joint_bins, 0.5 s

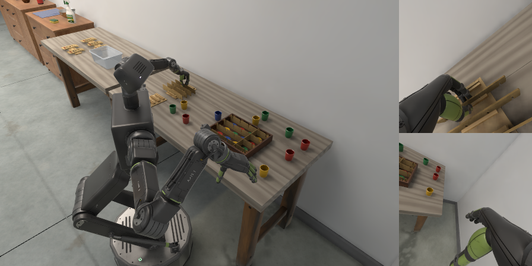R joints -16 87 61 115 92 -98 22, 348 -429 293, 0 0 -100, 100 0 0, 96, tips 15 -12 123, 21 106 124, 4 106 125, -13 107 122, -28 104 102. L joints 67 95 -81 64 100 -41 -3, 370 742 42, 0 -1 -100, -87 -50 0, 6, tips 15 -34 124, 24 -56 126, 6 -56 126, -10 -40 66, -22 -39 59. Torso joints 332. Base. Camera 88 -1054 1012, 17 77 -62, 98 -22 0

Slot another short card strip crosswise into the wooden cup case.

128 128 128 128 128 128 128 255 128 128 128 128 128 128 128 128 128 128 128 128 128 128 128 128 128 128 128 128 128 128 2 128 123 128 127 130 127 128 129 127 128 128 128 128 128 128 128 128 128 128
